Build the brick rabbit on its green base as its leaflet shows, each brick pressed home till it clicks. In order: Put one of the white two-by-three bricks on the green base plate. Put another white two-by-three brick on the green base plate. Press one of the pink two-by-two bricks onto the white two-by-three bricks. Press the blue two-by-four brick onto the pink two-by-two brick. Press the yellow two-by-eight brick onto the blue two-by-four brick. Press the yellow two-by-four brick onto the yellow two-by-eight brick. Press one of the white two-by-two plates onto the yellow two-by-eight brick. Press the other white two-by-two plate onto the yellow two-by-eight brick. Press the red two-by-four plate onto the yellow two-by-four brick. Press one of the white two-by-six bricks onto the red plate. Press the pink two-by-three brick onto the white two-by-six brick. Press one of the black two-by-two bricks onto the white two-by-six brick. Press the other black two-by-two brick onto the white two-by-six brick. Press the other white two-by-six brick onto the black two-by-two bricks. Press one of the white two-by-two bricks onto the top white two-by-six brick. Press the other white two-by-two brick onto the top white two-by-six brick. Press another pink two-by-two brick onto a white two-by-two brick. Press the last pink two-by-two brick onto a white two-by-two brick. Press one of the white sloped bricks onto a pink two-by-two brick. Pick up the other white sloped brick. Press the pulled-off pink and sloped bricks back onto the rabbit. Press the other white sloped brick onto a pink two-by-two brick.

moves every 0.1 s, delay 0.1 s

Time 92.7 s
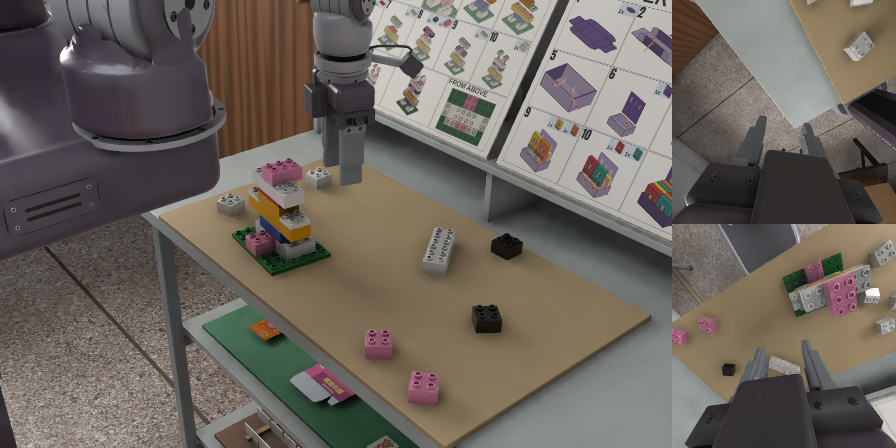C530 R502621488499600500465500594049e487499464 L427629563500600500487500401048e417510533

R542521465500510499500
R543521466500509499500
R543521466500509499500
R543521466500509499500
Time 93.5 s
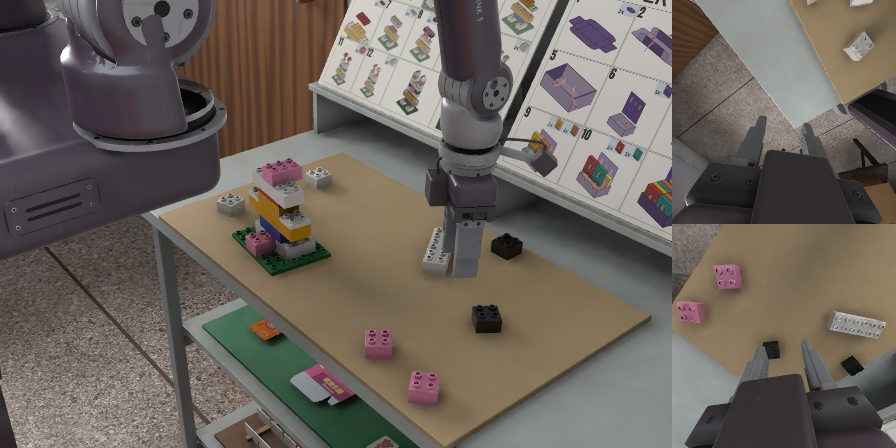C530 R538639461499600500491500600049e516515449 L427629563500600500487500401048e417510533

R520521484
R511518490
R504510495
R501503498500501499500
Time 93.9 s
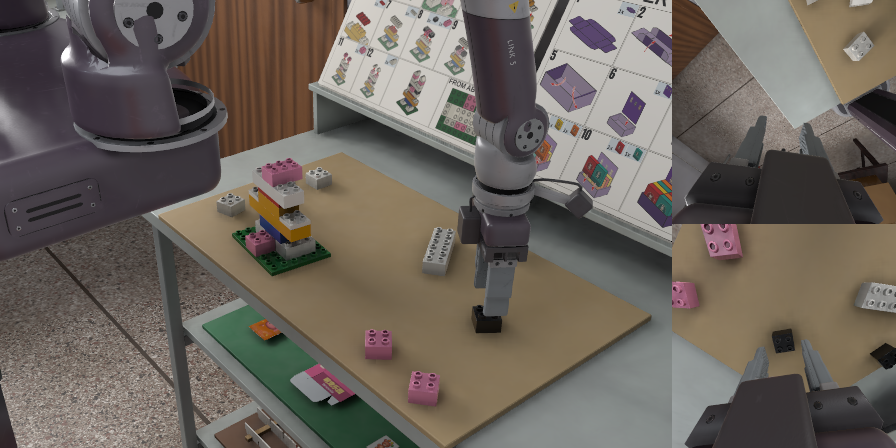C530 R546648456499600500496500600049e523525443 L427629563500600500487500401048e417510533

hold
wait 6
R499499500
hold
hold
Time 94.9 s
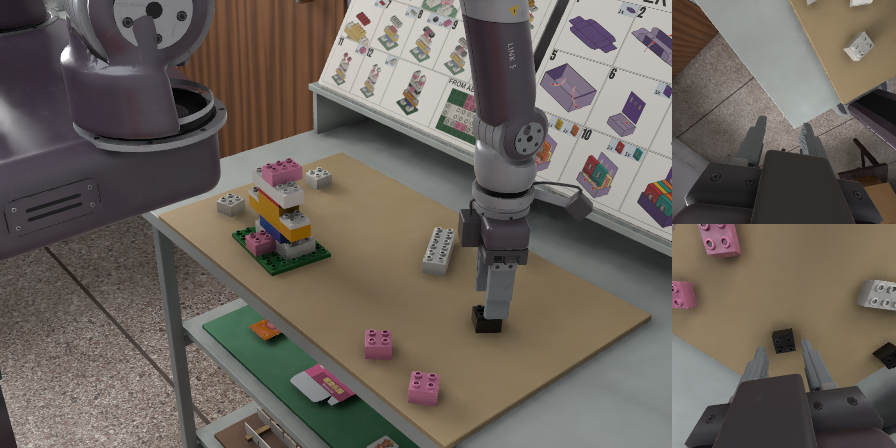C530 R546648456500600500497500600049e523526443 L427629563500600500487500401048e417510533

hold
R499504500
R499509500
R499513499
R500513499
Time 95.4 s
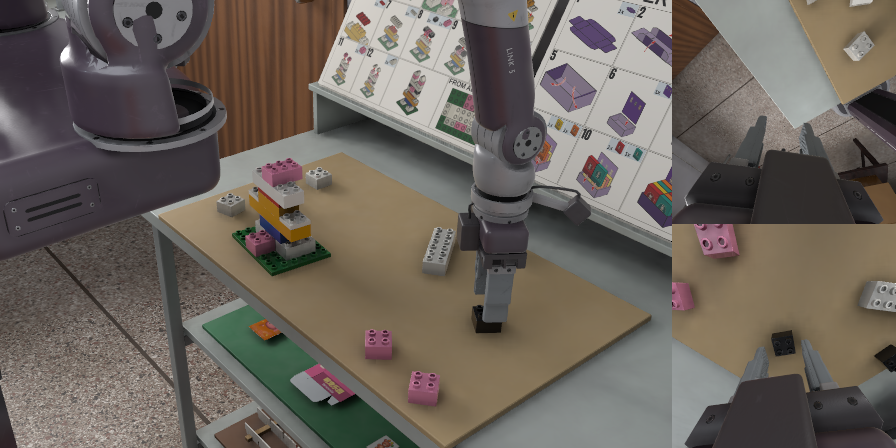C530 R546650456500600500497500600049e523527444 L427629563500600500487500401048e417510533

R500511499
R500506499
R499502499
hold
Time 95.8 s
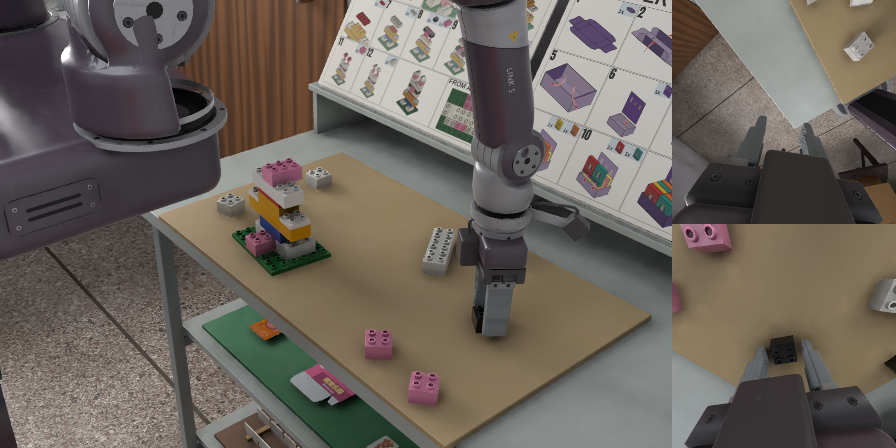C530 R546655456500600500497500600049e524532444 L427629563500600500487500401048e417510533

hold
hold
R500500500500500499460
R500500500500500499460
R499499499500500500460
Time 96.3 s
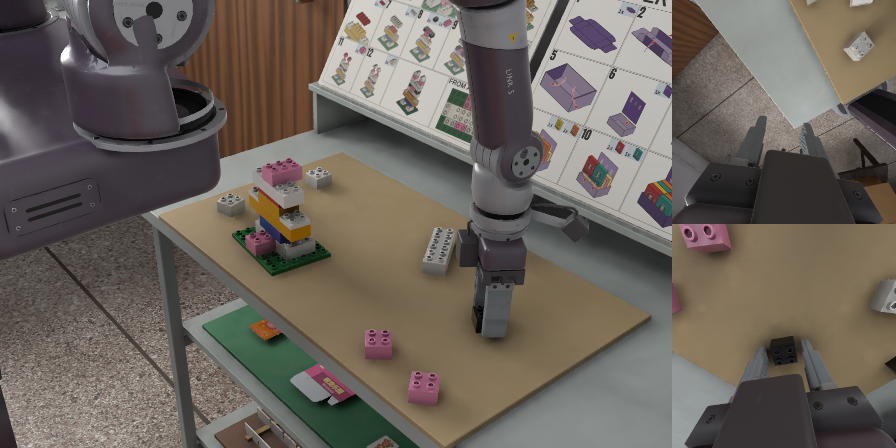C530 R546655456500600500497500600047e524532444 L427629563500600500487500401048e417510533

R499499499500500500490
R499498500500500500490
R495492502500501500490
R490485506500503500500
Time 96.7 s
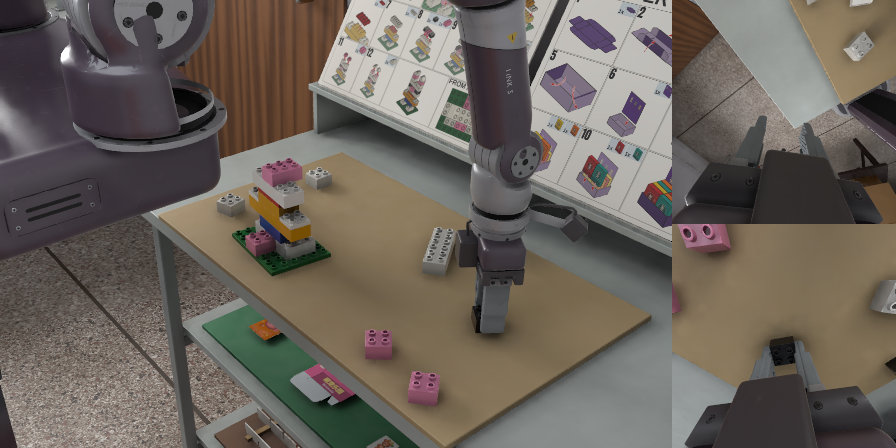C530 R546655456500600500497500600031e524532444 L427629563500600500487500401048e417510533

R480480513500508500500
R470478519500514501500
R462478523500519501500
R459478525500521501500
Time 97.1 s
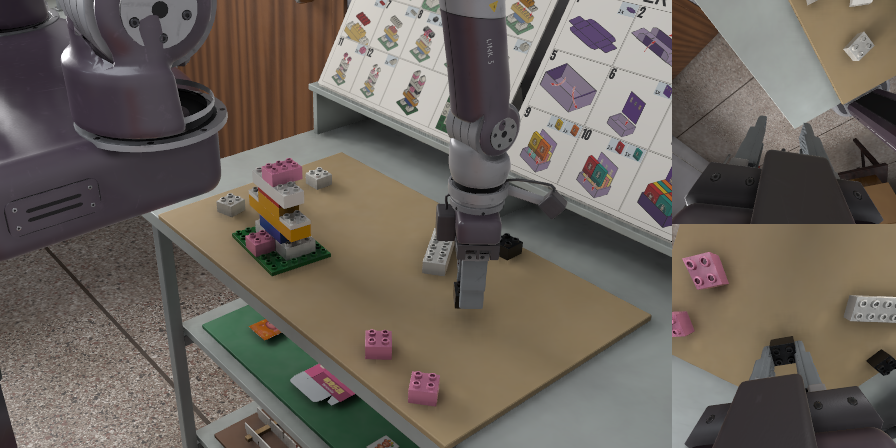C530 R538648461501600500508500600031e519524449 L427629563500600500487500401048e417510533

R457479526500521501500
R458479527501521501500
R457480527501522501500
R457479527500522501500
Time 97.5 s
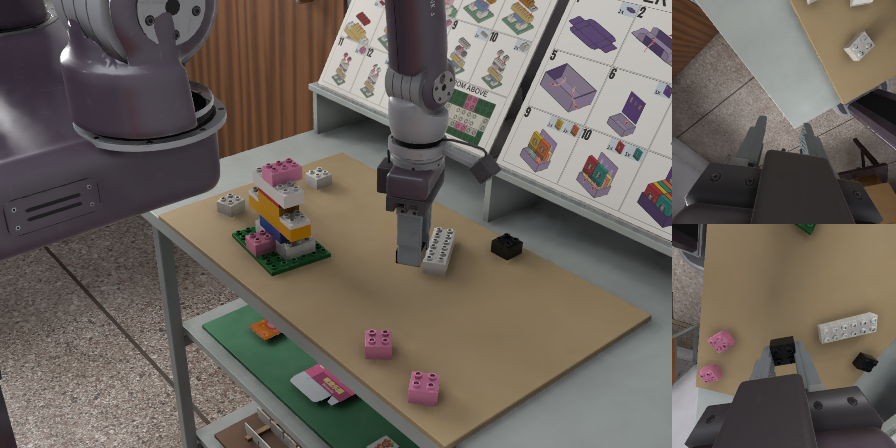C530 R521639472501600500538500592031e506514458 L427629563500600500487500401048e417510533

R458479527500521501500
R458479527500521501500
R458480527500521501500
R458481527501521501500
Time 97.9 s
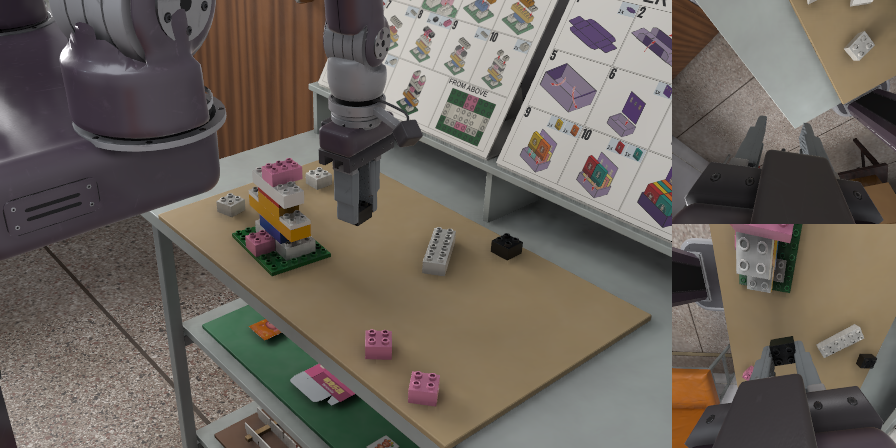C530 R503630484500600500565500576031e491506465 L427629563500600500487500401048e417510533

R461485524501519501500
R466490521500516501500
R475498515500510501500
R484505510
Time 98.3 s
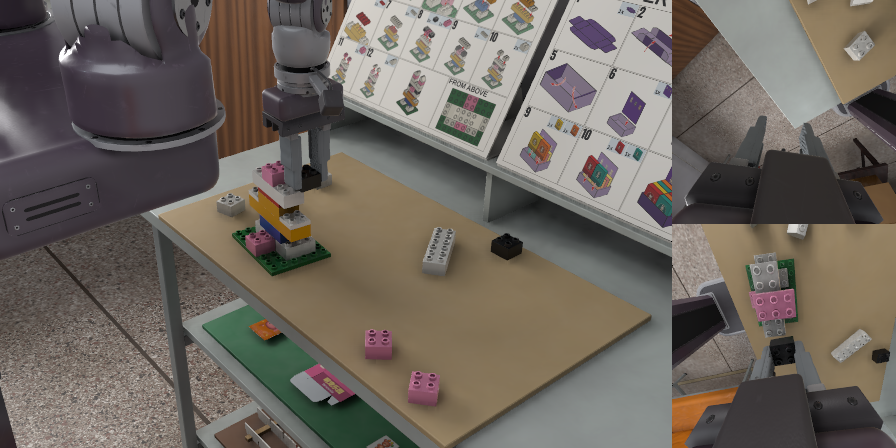C530 R486624494500600500583500556031e478501470 L427629563500600500487500401048e417510533

R493505504
hold
hold
hold
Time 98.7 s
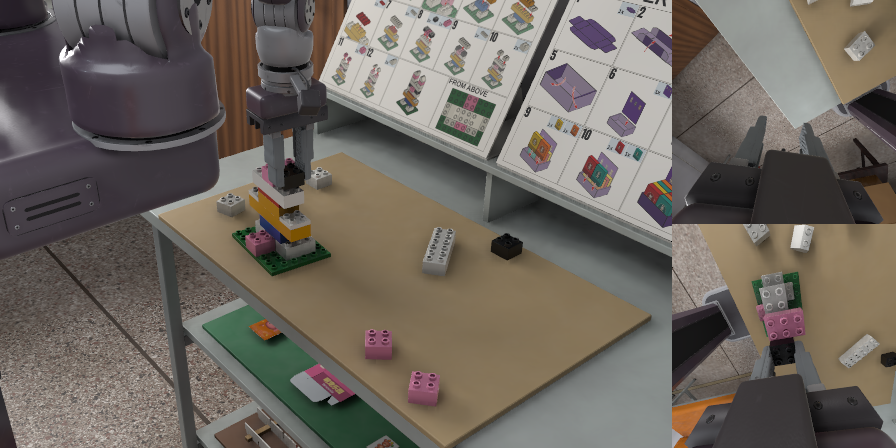C530 R482625497500600500585500553031e475503472 L427629563500600500487500401048e417510533

hold
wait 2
R498502501501500500500
R497504502
R498503501501501501500
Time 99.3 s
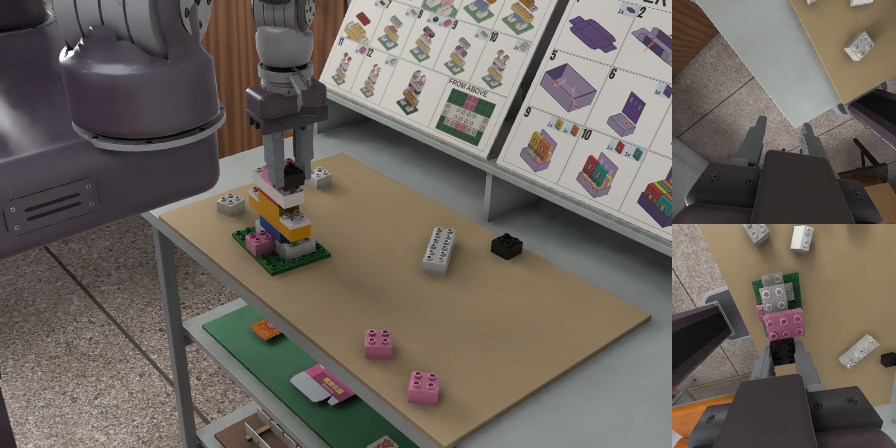C530 R482626497500600501585500553031e475503472 L427629563500600500487500401048e417510533

hold
R500499499501500500500
hold
hold
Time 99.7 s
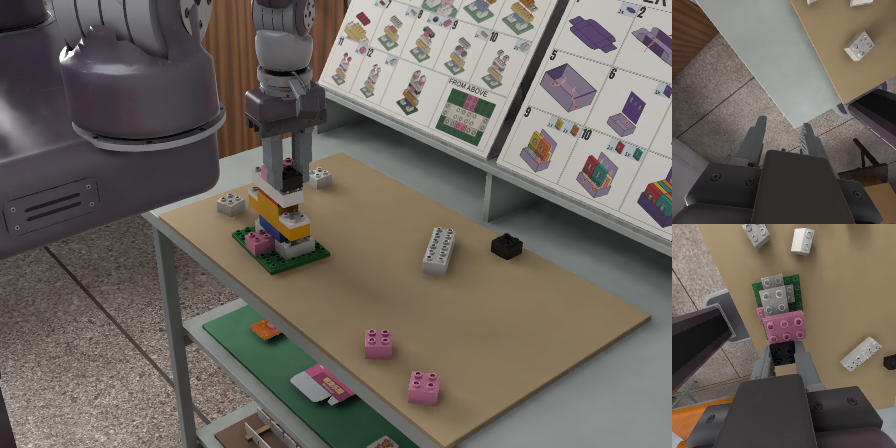C530 R481627498499600502585500552031e475504472 L427629563500600500487500401048e417510533

hold
hold
R499500500
R498501501
R498502501500500500500
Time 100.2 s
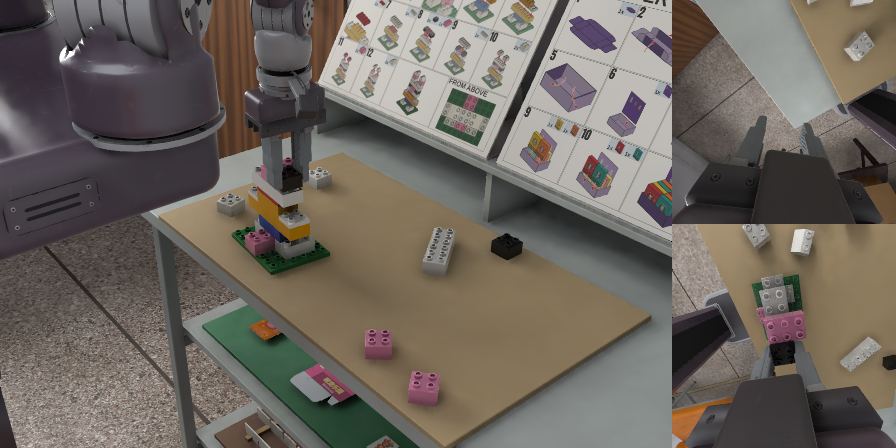C530 R481627498499600502585500552031e475504472 L427629563500600500487500401048e417510533

R499502500
R500502499
R501502499
R501501500
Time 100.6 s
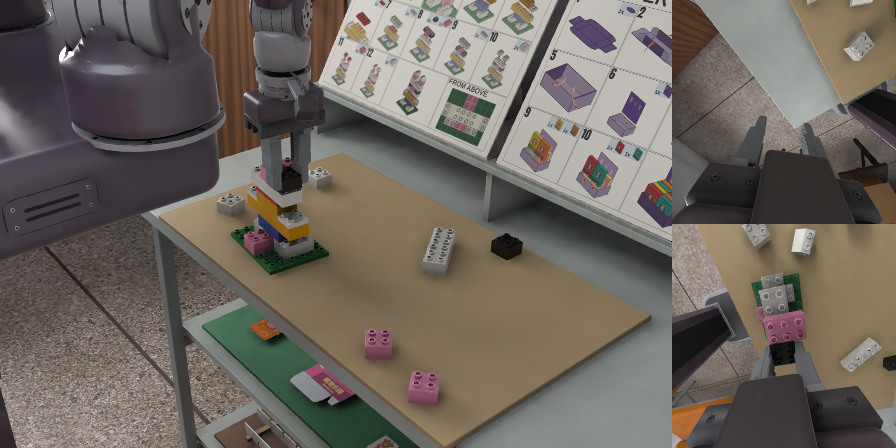C530 R481627498499600501585500553031e475505473 L427629563500600500487500401048e417510533

R500501501
R499501501
R498502500
R498505500
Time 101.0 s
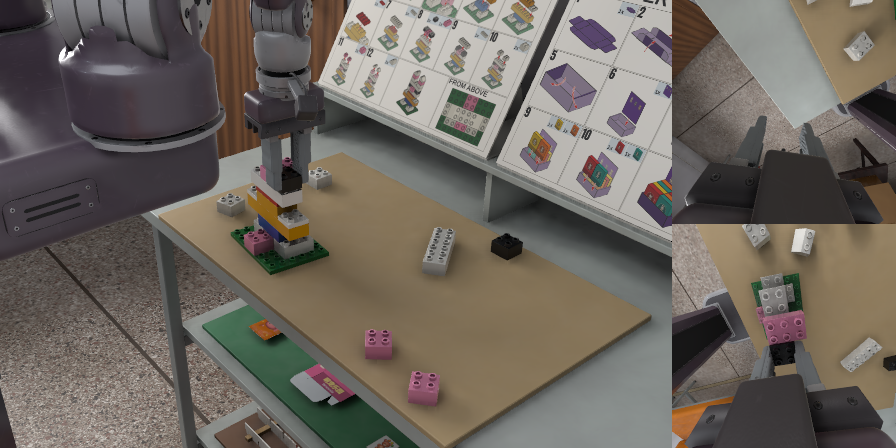C530 R481627498499600501585500553031e475505473 L427629563500600500487500401048e417510533

R499508499
R499508499
R499508499
R500506499
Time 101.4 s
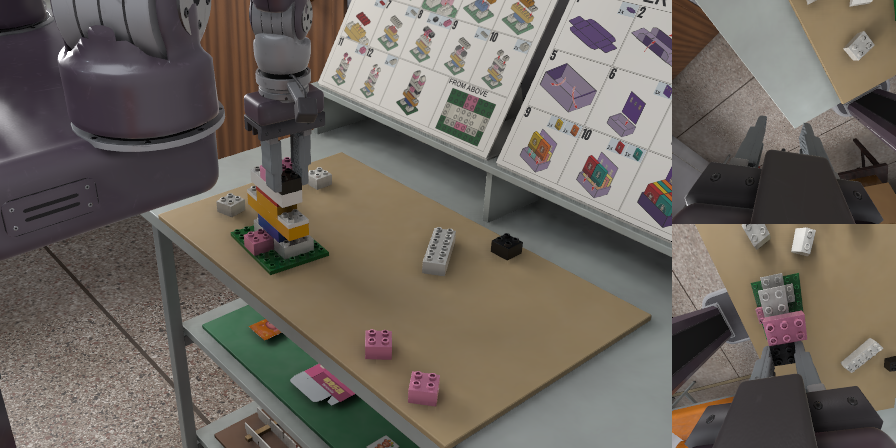C530 R481628498499600501585500552031e475505473 L427629563500600500487500401048e417510533

R500504500
R500503500
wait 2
R499505500
R499506500
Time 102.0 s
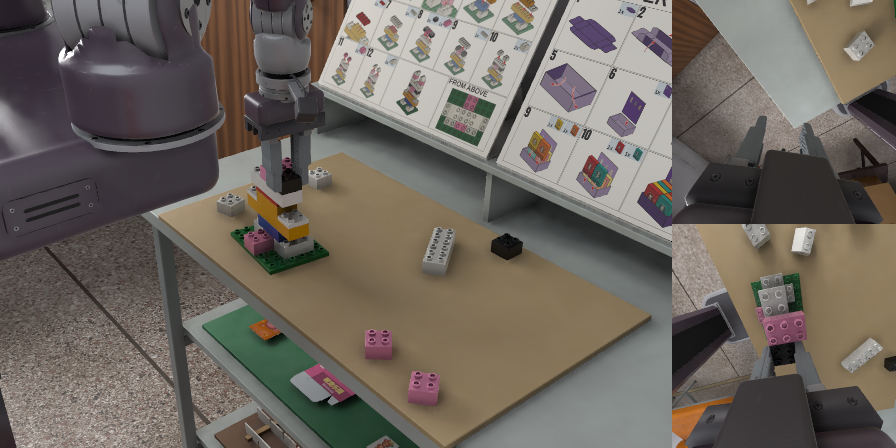C530 R481628498499600501585500552031e475505473 L427629563500600500487500401048e417510533

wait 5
R499509499
R499511499
R499513499
R499514498
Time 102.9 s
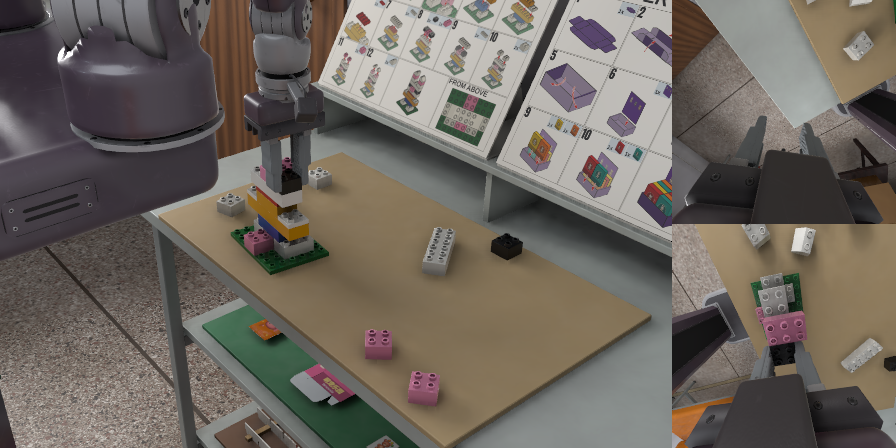C530 R481628498500600501585500552031e475505473 L427629563500600500487500401048e417510533

R499511499
R499507499
R501500501500500500500
hold
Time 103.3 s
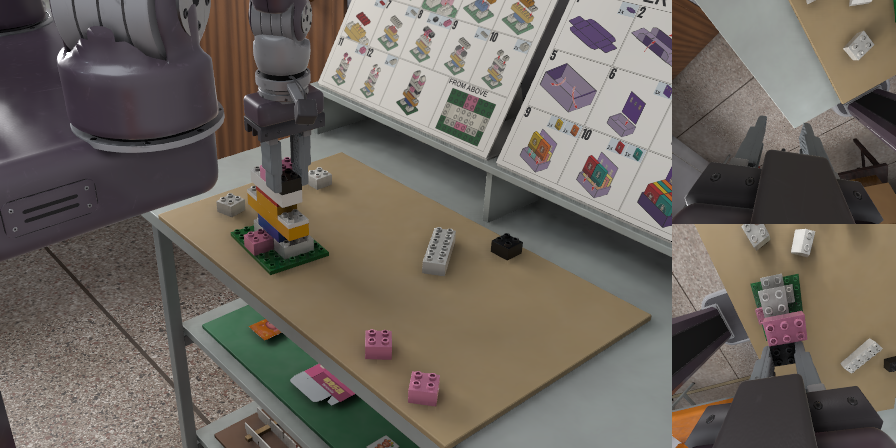C530 R481628498500600502585499553031e475505473 L427629563500600500487500401048e417510533

hold
hold
hold
R499500498500500500511
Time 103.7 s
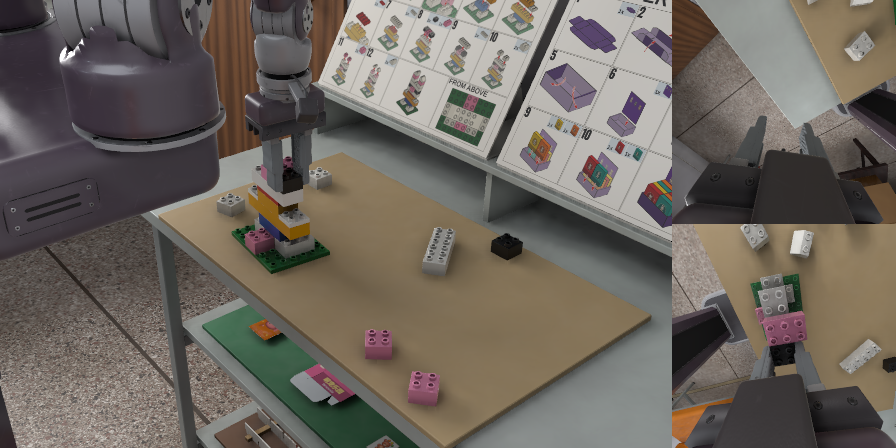C530 R481628499500600502585499553031e475505473 L427629563500600500487500401048e417510533

hold
hold
hold
R500497499
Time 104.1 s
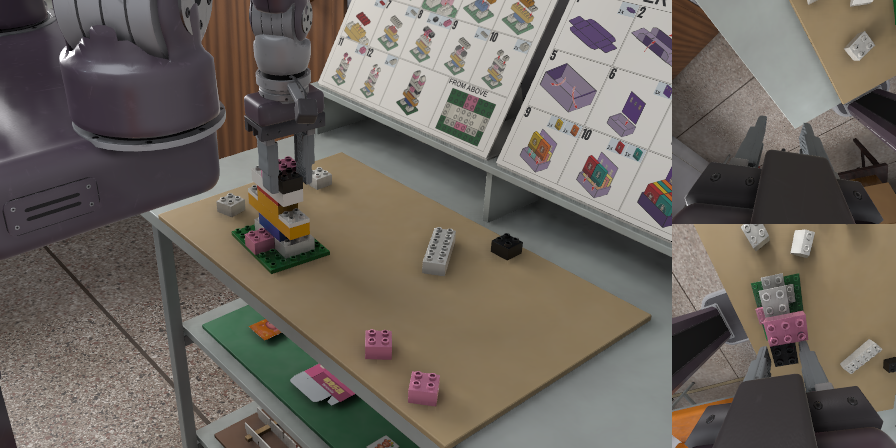C530 R481628499500600502585499553042e475505473 L427629563500600500487500401048e417510533

R500491499
R500486498
R500484498499500500500
R500487498
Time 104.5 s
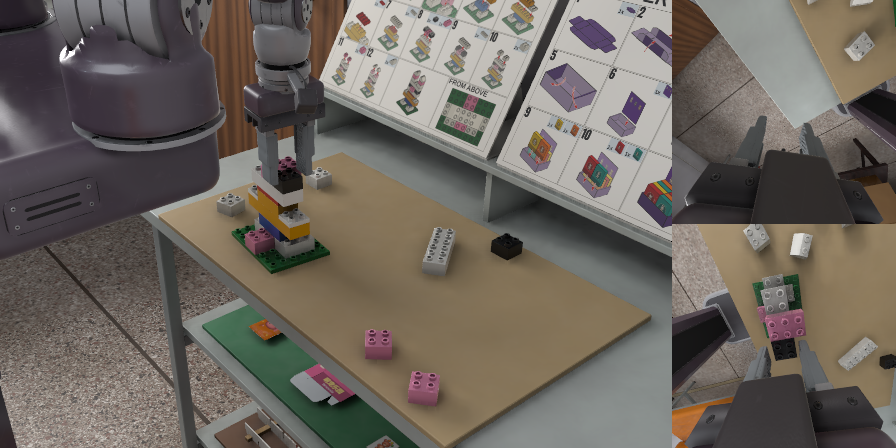C530 R481624498500600502585499553042e475503472 L427629563500600500487500401048e417510533

R500493498499500500500
hold
hold
hold
hold
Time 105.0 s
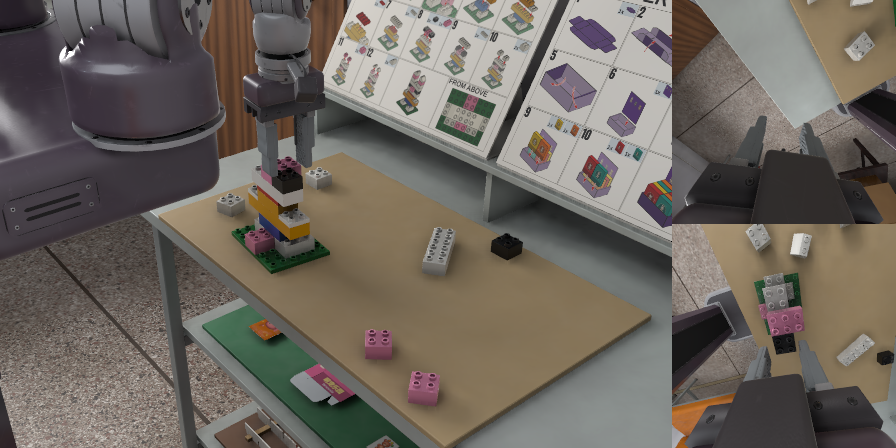C530 R481622498500600500585500553042e474500470 L427629563500600500487500401048e417510533

hold
hold
hold
R500500498500500500460
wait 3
R499500499
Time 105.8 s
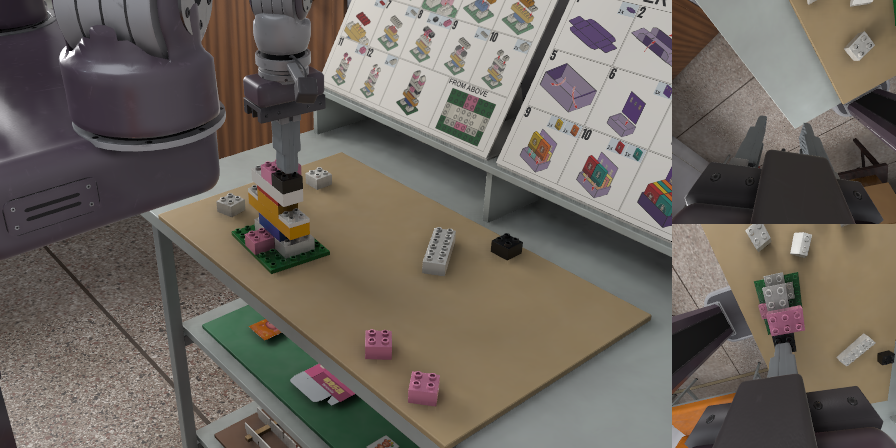C530 R481622498500600500585500553000e474500471 L427629563500600500487500401048e417510533

R499503499
R500506498
R500508498
R500508498
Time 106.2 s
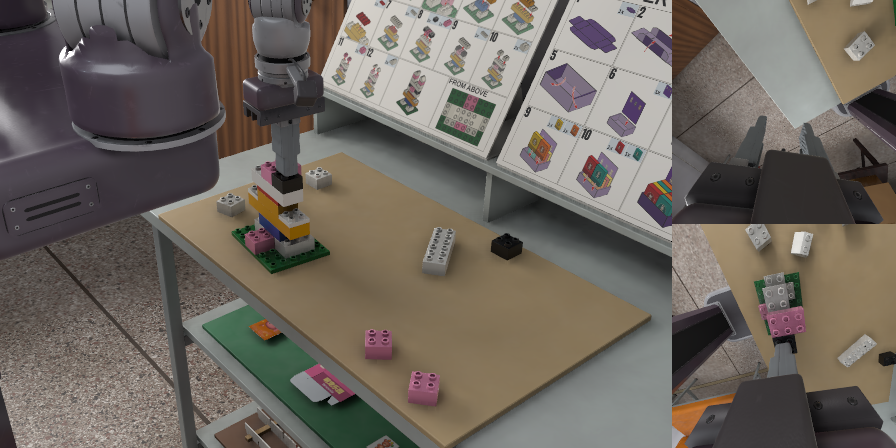C530 R481624498500600500585500553000e474502471 L427629563500600500487500401048e417510533

R500509498
R500508498
R500504499
R500502499
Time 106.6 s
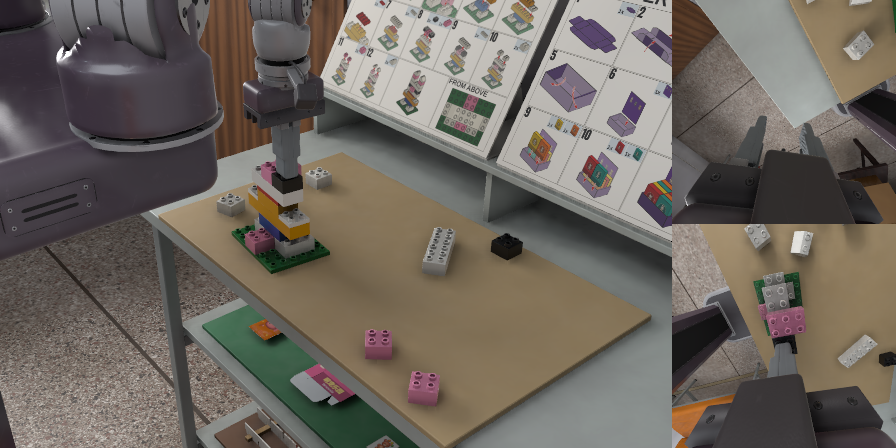C530 R481624498500600501585500553000e475502471 L427629563500600500487500401048e417510533

hold
hold
R500498499
R500494499
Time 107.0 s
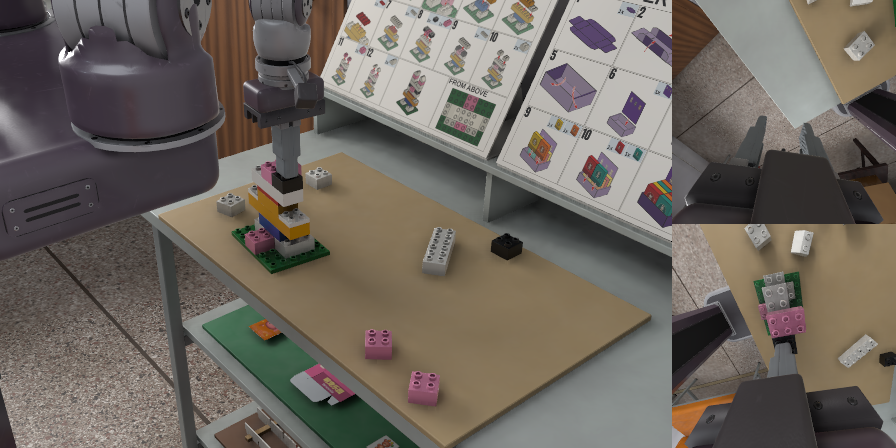C530 R481624498500600500585500553000e474502471 L427629563500600500487500401048e417510533

R500494499
hold
hold
hold
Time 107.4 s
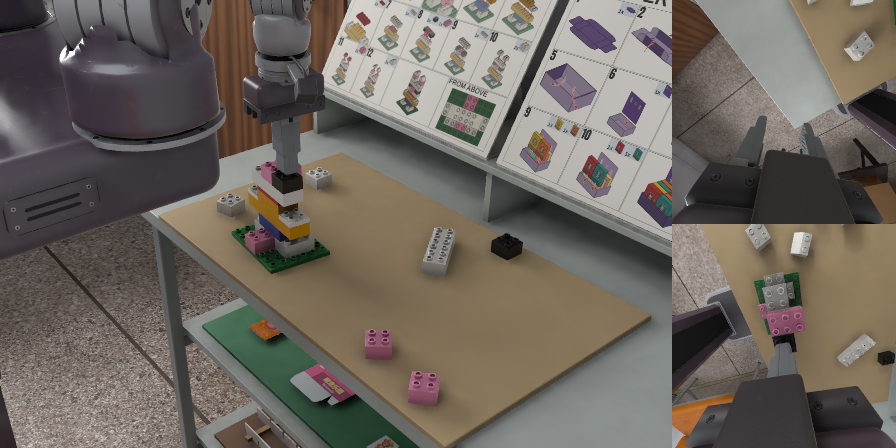C530 R481622498500600500585500553000e474501471 L427629563500600500487500401048e417510533

R503491499500501499540
R510485499501504499540
R524488498502512498533
R538497498503520497500
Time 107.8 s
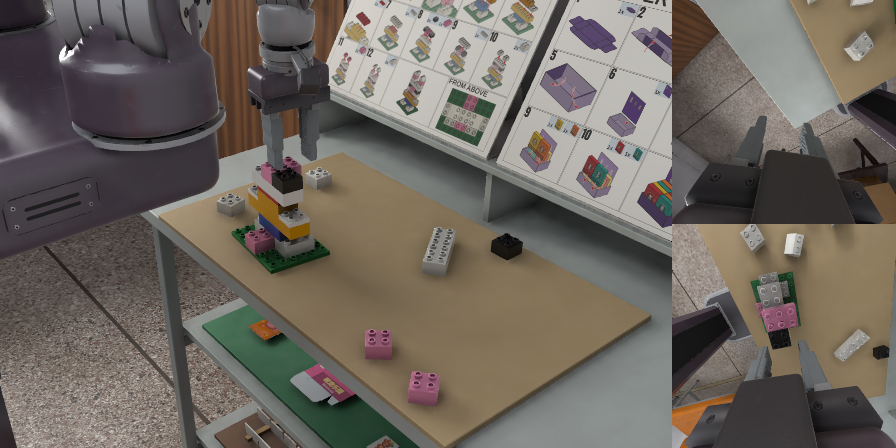C530 R484619498501600501587499549048e475498469 L427629563500600500487500401048e417510533

R548507499503526496500
R552515498503529497500
R552518497502529498500
R552518497502529498500
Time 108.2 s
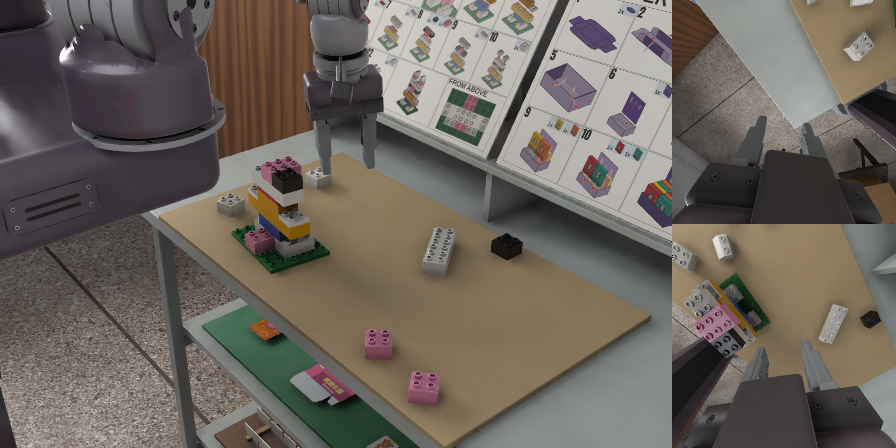C530 R505623498505600504599494512048e485501467 L427629563500600500487500401048e417510533

R552518497503529497500
R553519498504530498500
R553519498505530498500
R553519498506529498500
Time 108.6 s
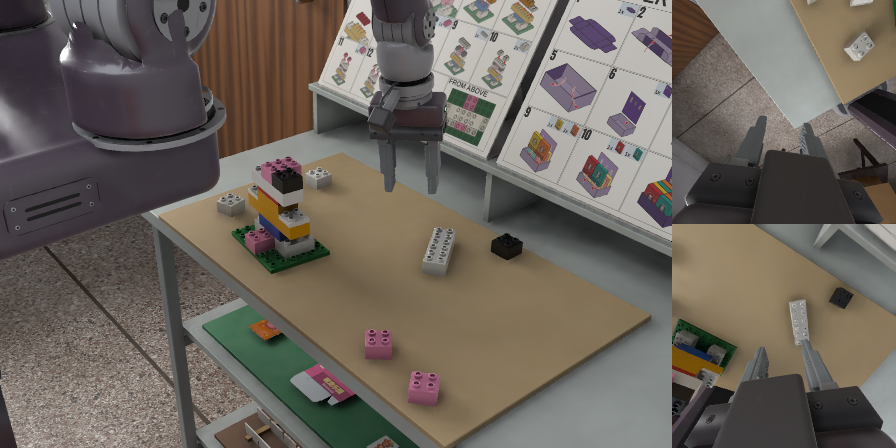C530 R527631498509600505595493470048e498512466 L427629563500600500487500401048e417510533

R553519498508529497500
R552520499511529495500
R546520500514526492500
R539520501516521490500
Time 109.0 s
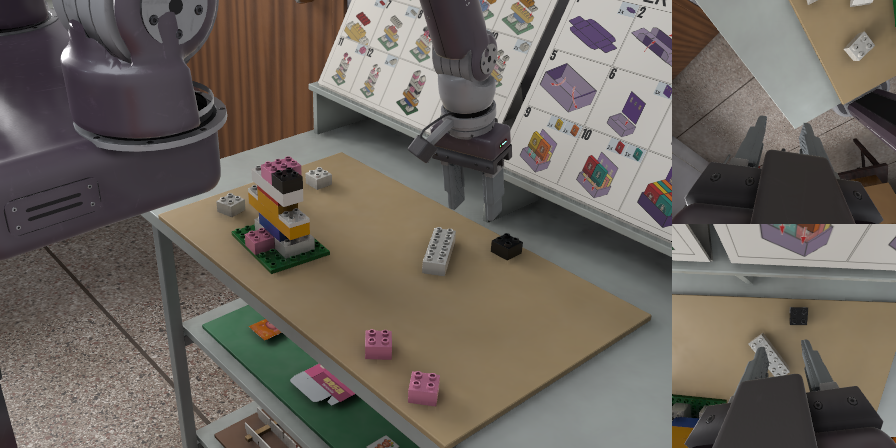C530 R549639498516598512574496433048e510524463 L427629563500600500487500401048e417510533

R526519501511512492500
R514516499505504496500
R505509499
hold
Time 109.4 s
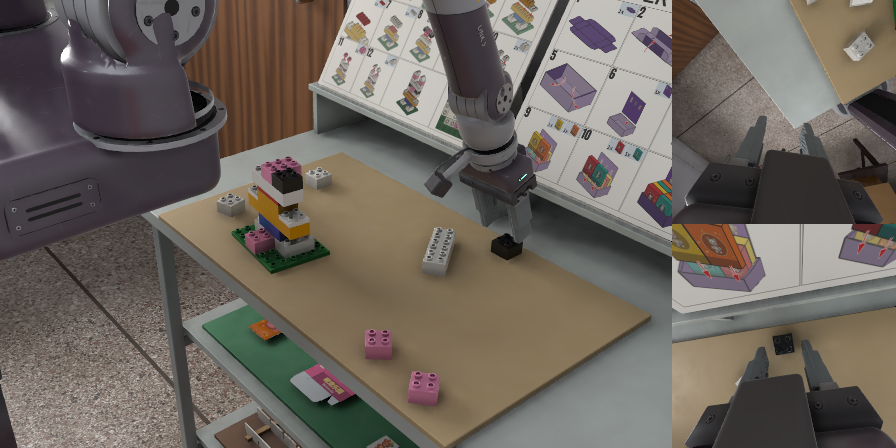C530 R558647498526594521563500422048e514533460 L427629563500600500487500401048e417510533

hold
hold
hold
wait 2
R500504501
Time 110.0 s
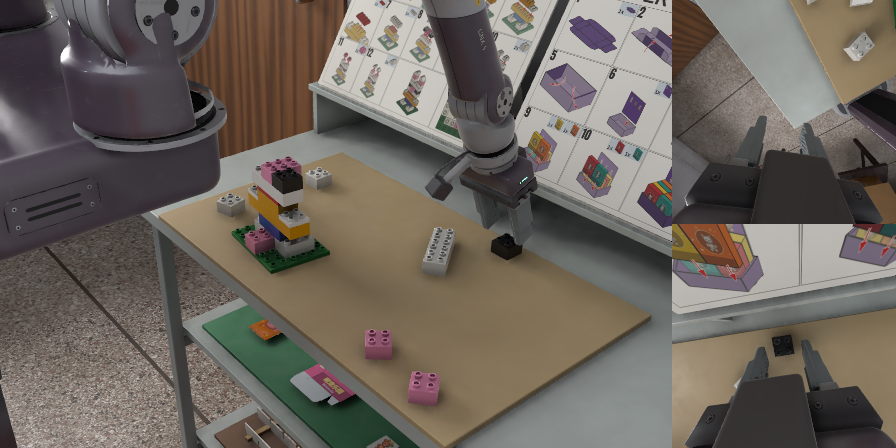C530 R558647498527594521563500422048e514534460 L427629563500600500487500401048e417510533

R500509502500501500500
R500513501
R499513500
R499511499
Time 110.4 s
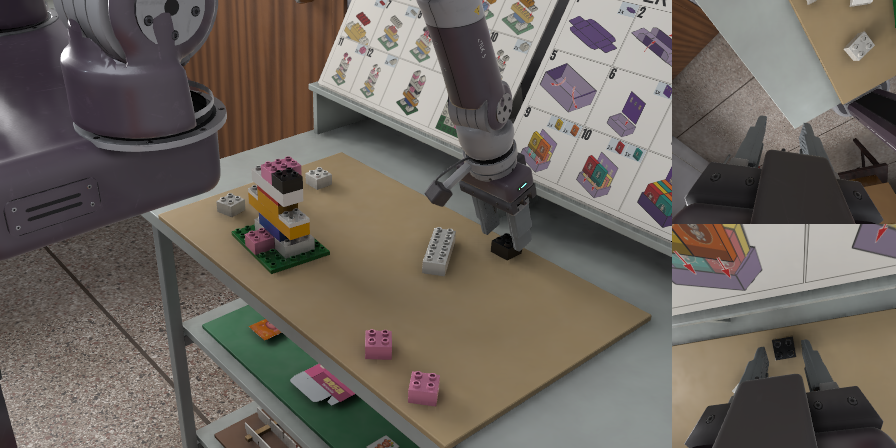C530 R559651499527594521562500422048e514538461 L427629563500600500487500401048e417510533

R500506499
R500502499
hold
hold
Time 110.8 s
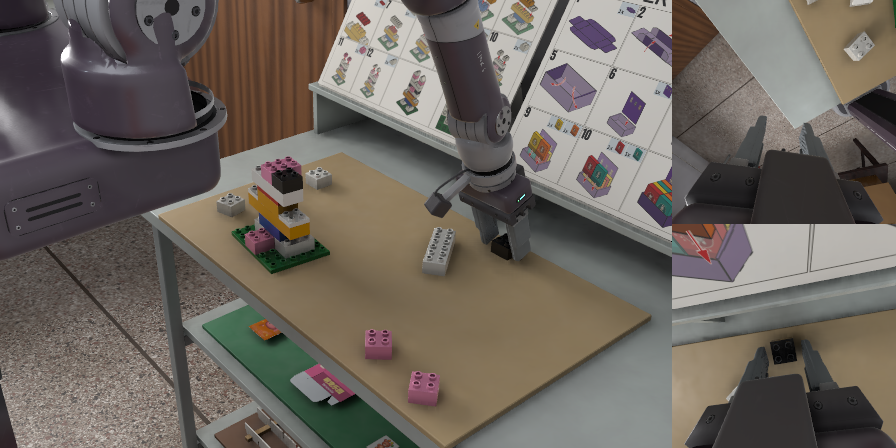C530 R559654499527594521562500422048e514541461 L427629563500600500487500401048e417510533

R499499499500500500460
R499499499500500500460
R499499499500500500460
hold
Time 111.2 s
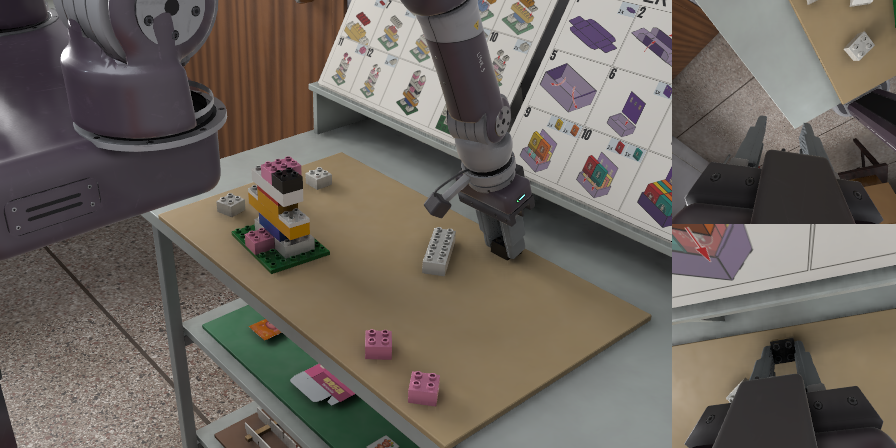C530 R559654499527594521562500422031e514541461 L427629563500600500487500401048e417510533

R499498499
R499491499
R496481499500500501500
R488471499496500505500
R478465498492500508500
